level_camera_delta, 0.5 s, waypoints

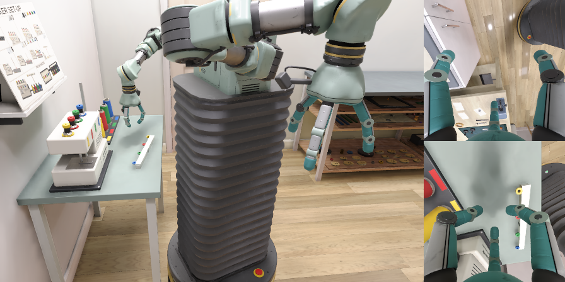R -363 592 1319, -1 100 0, 75 1 -66, 48, tips 0 -32 146, 27 16 146, -27 16 146. L 214 252 491, 0 100 0, -46 0 89, 142, tips 0 82 147, 71 -41 147, -71 -41 147. Base. Camera 698, 2 46 89, 100 -3 0

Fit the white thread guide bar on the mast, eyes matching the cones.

R587558390500424500501t500500500i500500500m501500500 L500501499 B500500500
